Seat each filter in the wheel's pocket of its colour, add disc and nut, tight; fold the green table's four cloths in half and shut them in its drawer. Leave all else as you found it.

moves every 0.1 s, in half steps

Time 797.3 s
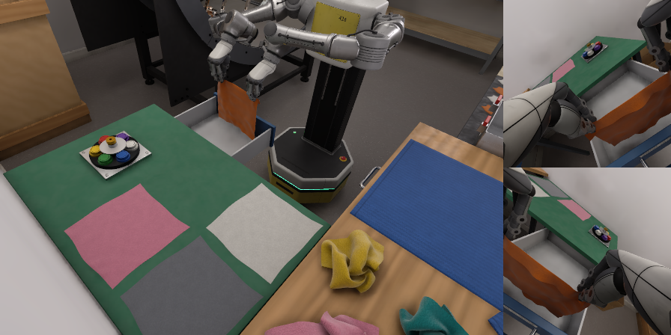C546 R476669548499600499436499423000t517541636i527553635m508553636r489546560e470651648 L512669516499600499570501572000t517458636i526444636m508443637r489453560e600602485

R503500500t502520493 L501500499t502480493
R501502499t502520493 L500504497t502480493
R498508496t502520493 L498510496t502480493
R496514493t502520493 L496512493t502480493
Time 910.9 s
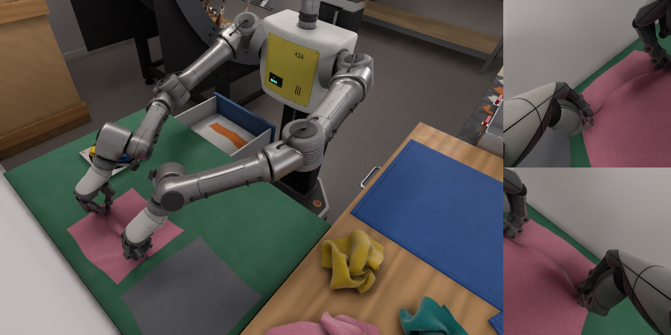C546 R399691386499600499436498424000t516534634i525549634m506549635r489546560e437653492 L437691357499600499570501572000t519446632i525428635m507431634r490456568e539622392

Rt500507498 L501500501t500494498r500500497
Rt500507498 L500500500t500494498r500500497
Rt500507498 Lt500494498r500499497
Rt500507498 L501502499t500494498m500504499r500499497
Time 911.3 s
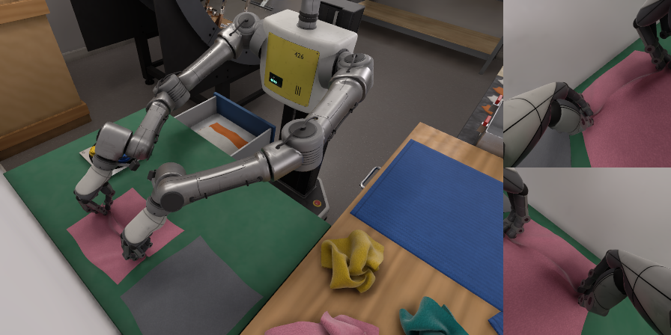C546 R399691386499600499436498424000t516534633i525549634m506549634r489546560e437653492 L437691356499600499570501572000t519445632i525428635m507431634r490456564e539622392

Rt500507498 L501502499499500501500t500494498r500499497
Rt500507498 Lt500494498
Rt500507498 Lt500494497i499504499r499499498
Rt500507498 Lt500494497
Rt500507498 Lt500494497r500499499
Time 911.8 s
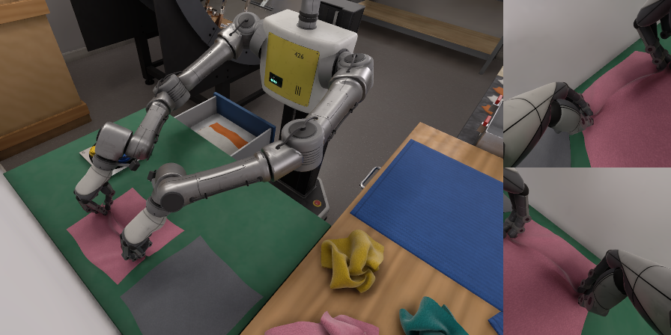C546 R399691386499600499436498424000t516534633i525549634m506549634r489546560e437653492 L436691356498600499570502571000t519445632i525428635m507431635r489454560e539622392

Rt500507498 Lt500494498
Rt500507498 L504500501t500494498
Rt500507498 Lt500494498
Rt500507498 L504498501t499499499i500505500r500501502
Rt500507498 L504496501t498510501i501506500m500504500r500502506
Rt500507498 L504496501t496520502i501504501m500501501r500503508
Rt500507498 L503494503t497516502i500506501m500504501r500503508
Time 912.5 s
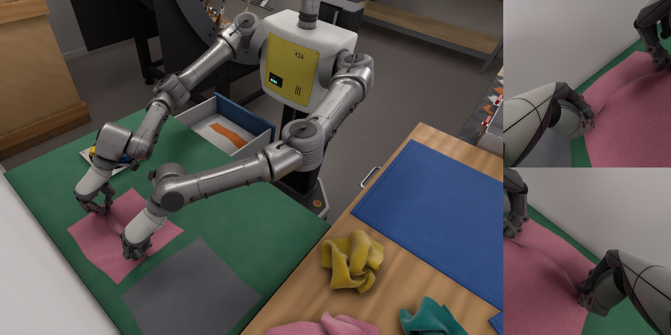C546 R399691386499600499436498424000t516534633i525549634m506549634r489546560e437653492 L437691356499600499570502572002t518451633i526432635m507434635r489456564e539622392

Rt500507498 L504494504t498513501i500501500m500499500r500500506
Rt500507498 L506494506t499509500i500496499m500496500
Rt500507499 L506496506t499509500i500491500m500491500r500499501
Rt500507499 L504498507t499508500i500490500m500491500
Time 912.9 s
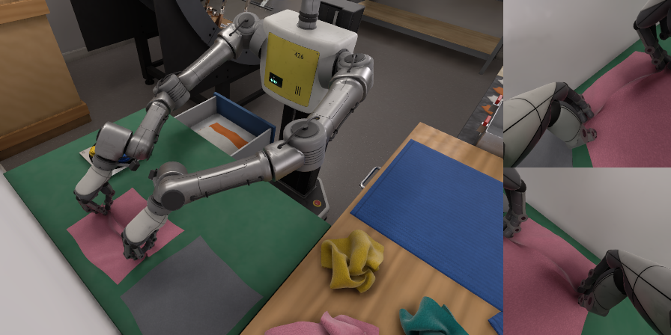C546 R399691386499600499436498424000t516534633i525549634m506549634r489546560e437653493 L437690356499600499570502572020t515468634i526432635m507431635r489456571e540621392

Rt500507498
Rt500507498
Rt500507498 L503498503
Rt500507498
Rt500507498
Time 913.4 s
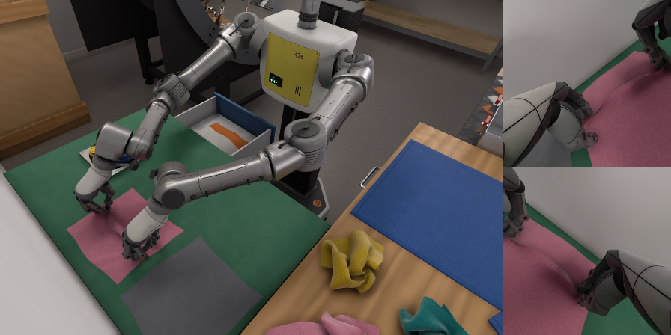C546 R399691386499600499436499424000t516534634i525549634m506549635r489546560e437653493 L438690357499600499570502572034t514474634i526424635m507424635r489456571e540621391

Rt500507498
Rt500507498
Rt500507498
Rt500507498
Rt500507498
Rt500507498
Rt500507498 L501500501
Rt500507498 L501504501
Rt500507498 L503504503
Rt500507498 L503502503
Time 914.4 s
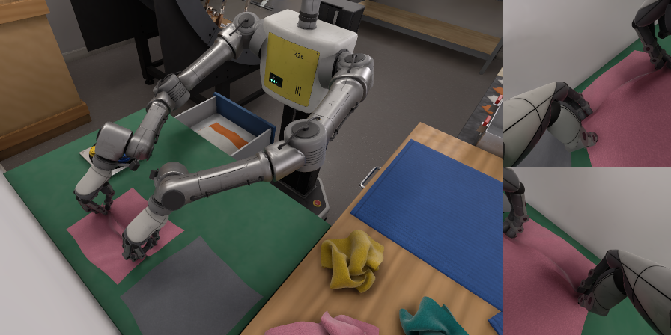C546 R399691386499600499436498424000t516534633i525549634m506549635r489546560e437653493 L438691357499600499570502572034t515474634i526424635m507424635r489456571e540622391

Rt500507498 Lt500501500
Rt500507498
Rt500507498
Rt500507498 L501502501
Rt500507498
Rt500507498 Lt500502500
Rt500507498 Lt500499500i500501500m500501500
Rt500507498 L501502501t501496500i500505500m500505500
Rt500507498 L500502500
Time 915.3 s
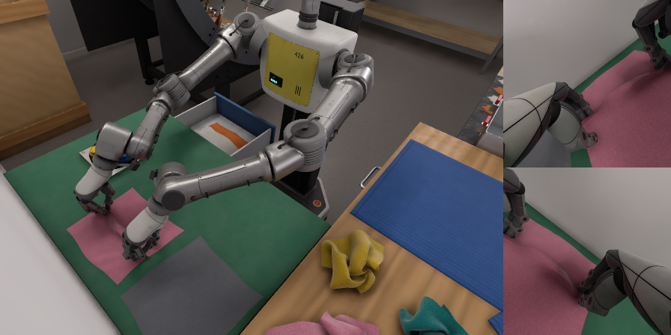C546 R399691386499600499436498424000t516534633i526549634m506549634r489546560e437653492 L437691357499600499570502572031t514474634i526427635m507427635r489456571e540622392

Rt500507498 L497502497i500505500m500505500
Rt500507498 L496502496t501495500i500505500m500505500
Rt500507498 L497502497t501494500i500505500m500505500
Rt500507498 L498504496t501492500i500505500m500505500
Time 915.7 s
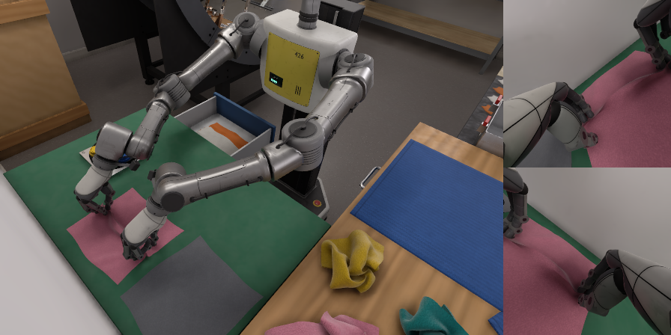C546 R399691387499600499436498424000t516535633i526549634m506549634r489546560e437653492 L437691356499600499570501572027t514476635i526433635m507433635r489456571e539622392

Rt500507498 L497504494t502491499i500505500m500505500
Rt500507498 L497504494t502490499i500505500m500505500
Rt500507498 L497504494t502489499i500505500m500505500
Rt500507499 L496504496i500505500m500505500
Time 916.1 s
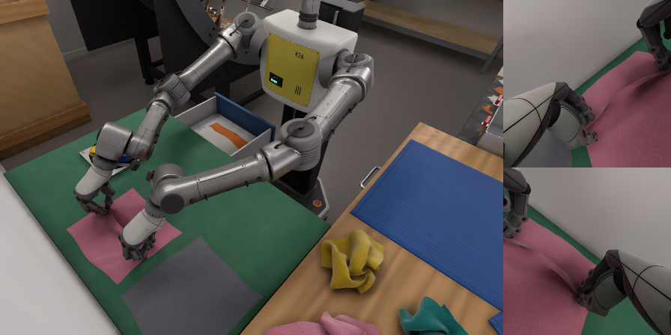C546 R399691386499600499436498424000t516535633i526549634m506549634r489546560e437653492 L436691355499600499570501572018t515472635i526438636m507439635r489456571e538623393

Rt500507499 L496504496t502490499i500505500m500505500
Rt500507498 L497504497t502489499i500506500m500505500
Rt500507498 L498504496t502489499i500506500m500505500
Rt500507498 L498504496t501494499i500506499m500506500
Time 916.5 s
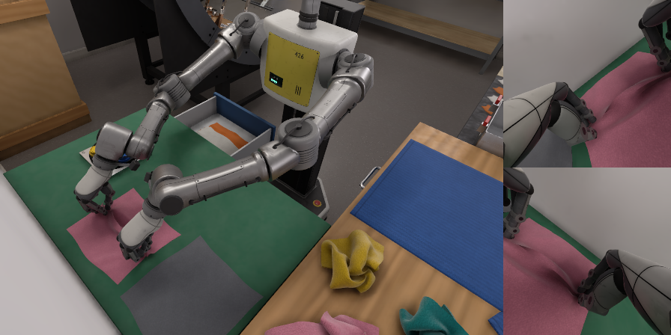C546 R399691387499600499436498424000t516535634i526549634m506549635r489546560e437653492 L435691354499600499570501572007t515468636i526444636m507444636r489456571e537623394

Rt500507498 Lt501491498i499503499m500502499
Rt500507498 Lt502485496i498505498m499504497r500500498
Rt500507498 Lt502481495i498506498m499505497r500500497
Rt500507498 L503504500t502483496r500500497
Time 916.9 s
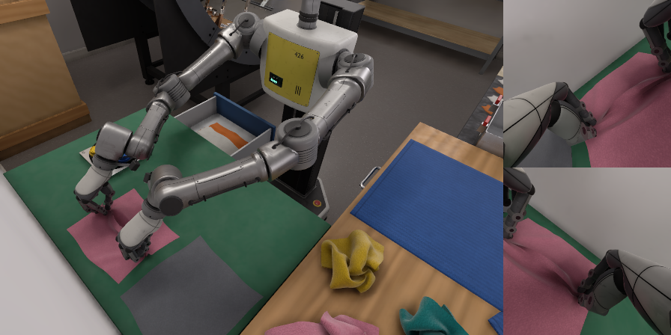C546 R399691386499600499436498424000t516535634i526549634m506549635r489546560e437653492 L434691354499600499570502572001t516465635i525448635m507447635r489456569e536623394

Rt500507498 Lt502484496r500500497
Rt500507498 Lt502485496r500500497
Rt500507498 Lt502485496r500500497
Rt500507498 Lt502485496r500500497
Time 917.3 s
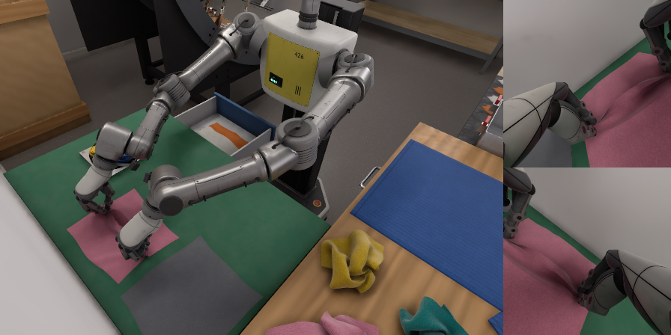C546 R399691387499600499436498424000t516535634i526549634m506549635r489546560e437653492 L434691354498600499570502572000t516464635i526448635m507447635r489456565e536623394

Rt500508498i498497499m500497498 Lt502484495i498505498m499506497r500499497
R501496501t501512497i498496498m500495497 L503502500t502481494i498507497m499507497r500499497
R501494501t501513496i498495498 L503498500t502481494
R501490501t501512496 L504494501t502481494r500499498
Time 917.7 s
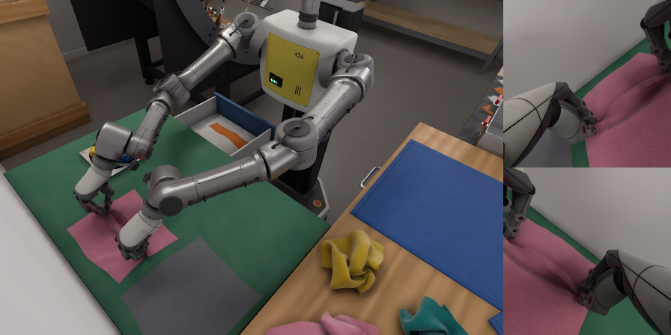C546 R398691386499600499435498424000t516536634i525550634m507549635r489546560e437653492 L434691354499600499570502572000t516463635i526448635m506448635r489455562e536623394

R501484501t501512497 L506488503t502482494
R502480504t501512497 L506482503t502482494r500499499
R502478504t501512496 L504478501t502482494r500499499
R502478504t501512496 L503476503t502482494
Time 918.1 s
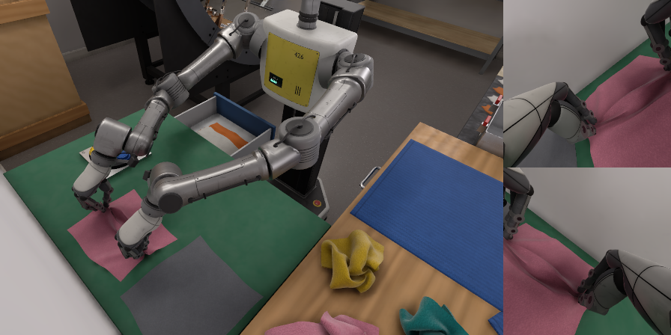C546 R398688386499600498436498424000t516536634i525549634m507549635r489546560e436652493 L435688353499600499570502572000t516462635i526448635m506447636r489454560e537622394

R500474503t501512496 L503474503t502482494
R500474503t501512496 L503472503t502482494
R500472503t501512496 L503470503t502482494
R502472504t501512496 L504472501t502482494
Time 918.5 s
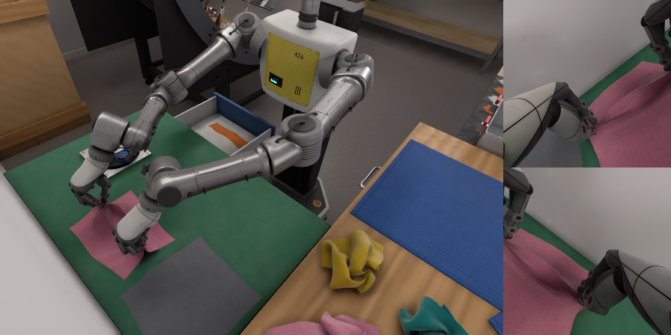C546 R398683387499600498435498424000t516536633i525549634m507549635r489546560e435650492 L435683353499600499570502572000t516462635i526448635m506447636r489454560e538619393

R502472504t501512497 L503474500t502482494
R500476503t501512497 L501476501t502482494
R501480501t501512497 L503478503t502482494
R501484501t501512496 L503484503t502482494
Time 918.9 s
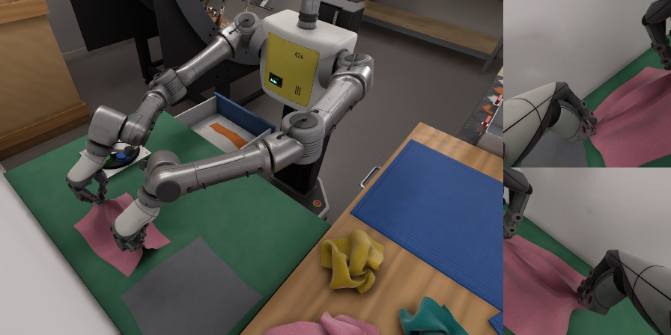C546 R398678387499600498435498424000t516536634i525549634m507549635r489546560e435648492 L435678353499600499570502572000t516462635i526448635m506447636r489454560e538616393

R503488503t501512496 L503488503t502482494
Rt501512496 Lt502482494
Rt501512496 Lt502482494
Rt501512496 Lt502482494
Rt501512496 Lt502482494
R501496501t501512497 L503496503t502482494
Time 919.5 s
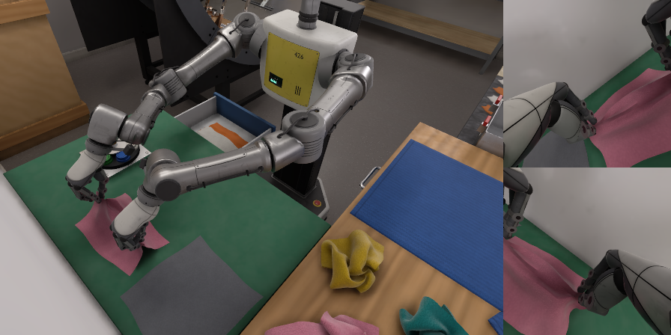C546 R398677387499600499435498424000t516536633i525549634m507549635r489546560e435647492 L435677353499600499570502572000t516462635i526448635m506447636r489454560e538616393

R503492503t501512497 L503492503t502482494
R502486504t501512496 L503486503t502482494
R503478506t501512496 L504478504t502482494
R503470506t501512496e496480496 L506472506t502482494
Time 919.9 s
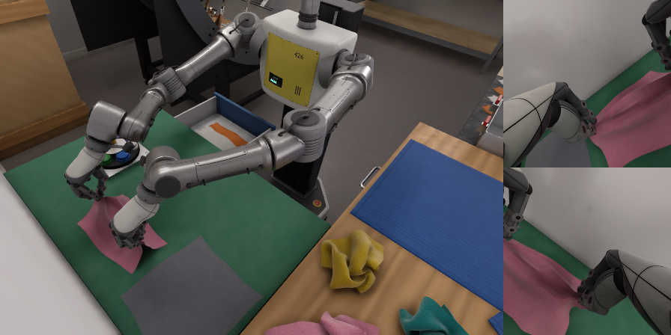C546 R398675387499600498435498424000t516536634i525549634m507549635r489546560e434646492 L435675353499600499570502572000t516462635i526448635m506447636r489454560e538614392

R504464507t501512496 L507464504t502482494
R503462508t501512496 L507460504t502482494
R503458508t501512497 L507456504t502482494
R504456507t501512497 L507456507t502482494
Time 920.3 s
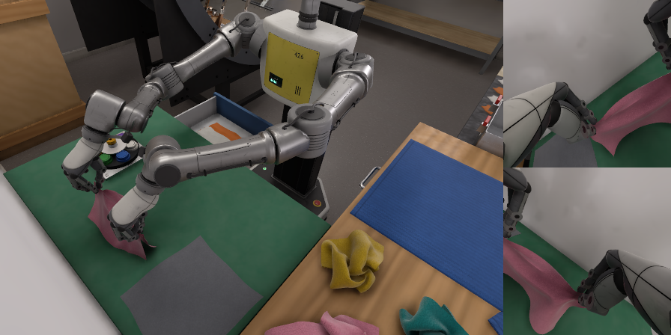C546 R399666388499600498435498424000t516535634i525549634m507549635r489546560e432643492 L436667354498600499570502572000t516462635i526448635m506447636r489454560e540610392

R504456507t501513497 L509456505t502482494
R504458507t501512496 L507458504t502482494
R504462507t501513496 L506462506t502482494
R503464506t501513496 L506466506t502482494
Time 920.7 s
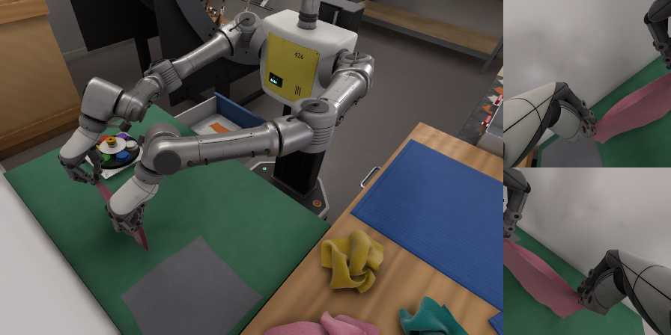C546 R400658389499600498435498424000t516536634i525549634m507549635r489546560e432639492 L437659355499600499570502572000t516462635i526448635m506447636r489454560e541606391

R503470506t501513496 L504470504t502482494
R503476506t501513496 L504476504t502482494
R503484506t501513496 L504484504t502482494
R503488503t501513496 L503488503t502482494
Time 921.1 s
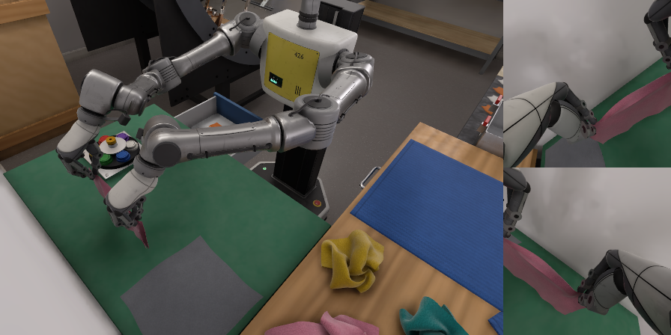C546 R400654389499600498435498424000t516536634i525549634m507549635r489546560e431637492 L437655355499600499570502572000t516462635i526448635m506447636r489454560e542603391

Rt501513496 Lt502482494
Rt501513496 Lt502482494
R500498503t501513496 L503498503t502482494
Rt501513496 Lt502482494
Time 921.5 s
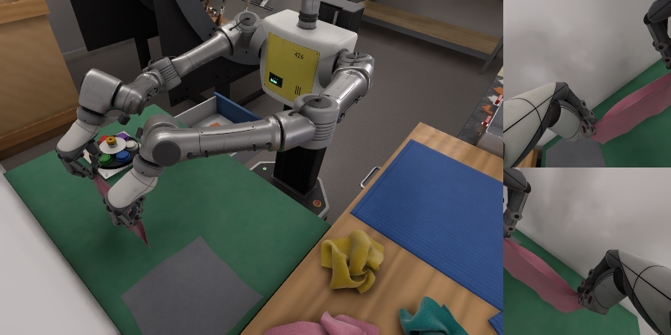C546 R400654389499600499435498424000t516536634i525549634m507549635r489546560e431636491 L437654355499600499570502572000t516462635i526448635m506447636r489454560e542603391

Rt501513496 Lt502482494
Rt501513496 Lt502482494
Rt501513496 Lt502482494
Rt501513496 Lt502482494
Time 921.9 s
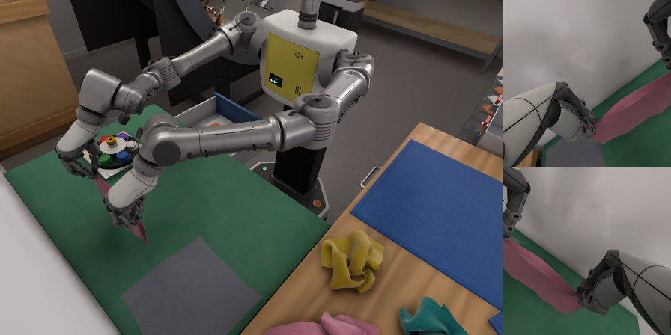C546 R400654389499600499435498424000t516536634i525549634m507549635r489546560e431636491 L437654355499600499570502572000t516462635i526448635m506447636r489454560e542603391

Rt501513496 Lt502482494
Rt501513496 Lt502482494
Rt501513496 Lt502482494
Rt501513496 Lt502482494
Rt501513496 Lt502482494
Rt501513496 Lt502482494
Rt501513496 Lt502482494
Rt501513496 Lt502482494
Rt501513496 Lt502482494
Rt501513496 Lt502482494
Rt501513496 Lt502482494
Rt501513496 Lt502482494
Rt501513496 Lt502482494
Rt501513496 Lt502482494
Rt501513496 Lt502482494
Rt501513496 Lt502482494
Rt501513496 Lt502482494
Rt501513496 Lt502482494
Rt501513496 Lt502482494
Rt501513496 Lt502482494
Rt501513496 Lt502482494
Rt501513496 Lt502482494
Rt501513496 Lt502482494
Rt501513496 Lt502482494
Rt501513496 Lt502482494
Rt501513496 Lt502482494
Rt501513496 Lt502482494 B499500500
Rt501513496 Lt502482494 B494499500
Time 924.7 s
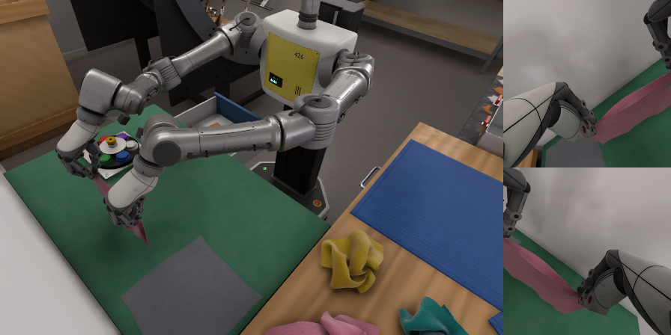C546 R400654389499600499435498424000t516536634i525549634m507549635r489546560e431636491 L437654355499600499570502572000t516462635i526448635m506447636r489454560e542603391

Rt501513496 Lt502482494 B486497500
Rt501513496 Lt502482494 B476496501
Rt501513496 Lt502482494 B467494501
Rt501513496 Lt502482494 B458492501
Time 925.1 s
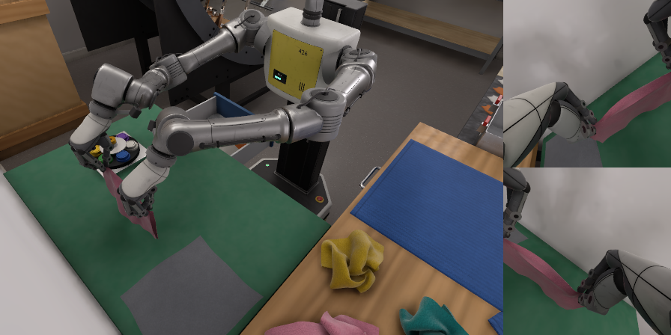C546 R406654398499600499436498424000t516536634i525549634m507549635r489546560e436636499 L443654364499600499570502572000t516462635i526448635m506447636r489454560e547602399

Rt501513496 Lt502482494 B451491502
R502498504t501513496 Lt502482494 B444490502
Rt501513496 Lt502482494 B439489502
Rt501513496 Lt502482494 B434488502
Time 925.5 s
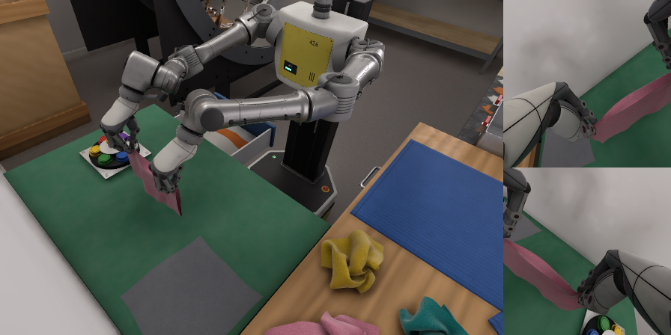C546 R419654418499600499436498423000t516536634i525549634m507549635r489546560e448636518 L457654384499600499569502572000t516462635i526448635m506447636r489454560e560603418

Rt501513496 Lt502482494 B431488502
Rt501513496 Lt502482494 B428487502
Rt501513496 Lt502482494 B428487502
Rt501513496 Lt502482494 B428487502
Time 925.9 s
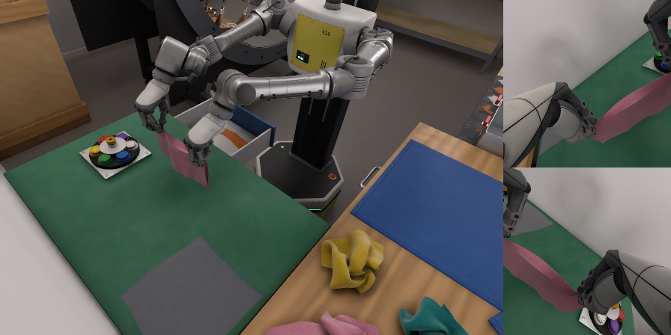C546 R436654443499600498437498423000t516536634i525549634m507549635r489546560e464636542 L474654409499600499569502573000t516462635i526448635m506447636r489454560e576603443

Rt501513496 Lt502482494 B431487502
Rt501513496 Lt502482494 B434487502
Rt501513496 Lt502482494 B438489502
Rt501513496 Lt502482494 B443490501
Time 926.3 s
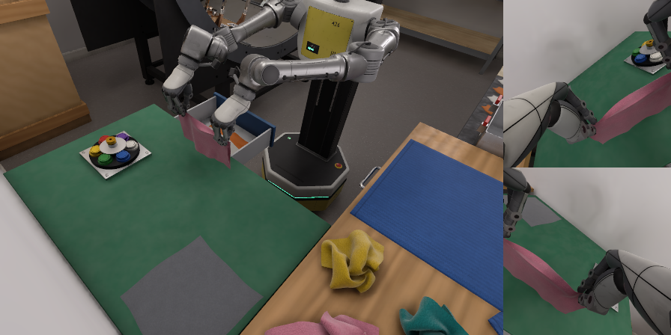C546 R450654465499600498437498422000t516536634i525549634m507549635r489546560e478636565 L488654432499600499568502573000t516462635i526448635m506447636r489454560e591603468

Rt501513496 Lt502482494 B449491501
Rt501513496 Lt502482494 B457492501
Rt501513496 Lt502482494 B465494501
Rt501513496 Lt502482494 B475495501
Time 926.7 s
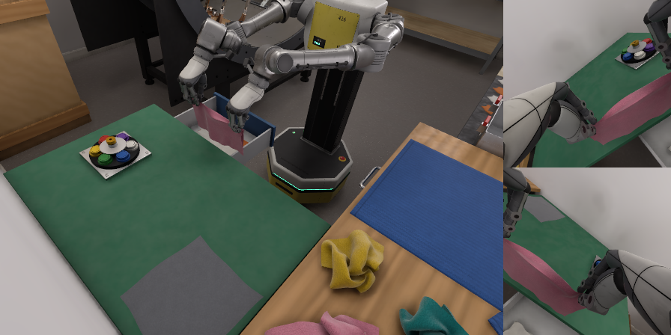C546 R459654479499600498437498422000t516536634i525549634m507549635r489546560e488636581 L497654446499600499568502573000t516462635i526448635m506447636r489454560e600603484

Rt501513496 Lt502482494 B484497501
Rt501513496 Lt502482494
Rt501513496 Lt502482494
Rt501513496 Lt502482494
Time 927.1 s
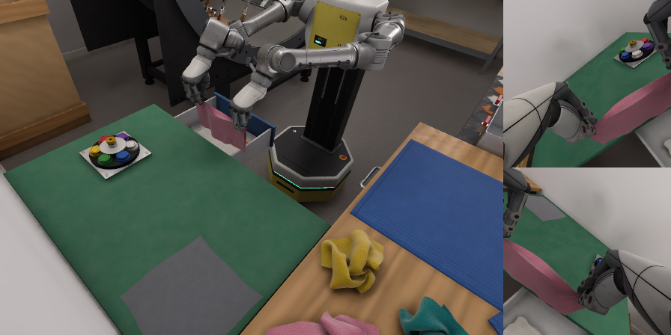C546 R461654481499600499437498422000t516536634i525549634m507549635r489546560e490636584 L499654448499600499568502573000t516462635i526448635m506447636r489454560e603603487

Rt501513496 Lt502482494
Rt501513496 Lt502482494
Rt501513496 Lt502482494
Rt501513496 Lt502482494
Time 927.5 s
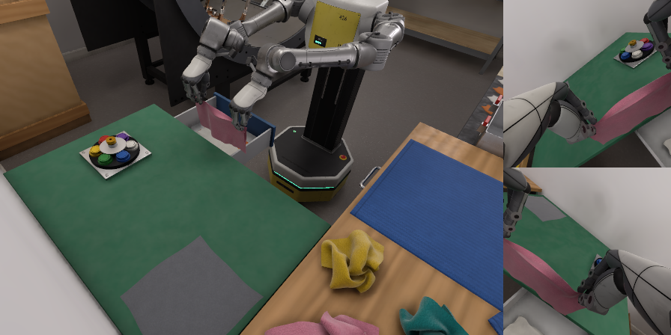C546 R461654482499600498437498422000t516536634i525549634m507549635r489546560e490636585 L499654449499600499568502573000t516462635i526448635m506447636r489454560e603603487

Rt501513496 Lt502482494
Rt501513496 Lt502482494
Rt501513496 Lt502482494
Rt501513496 Lt502482494
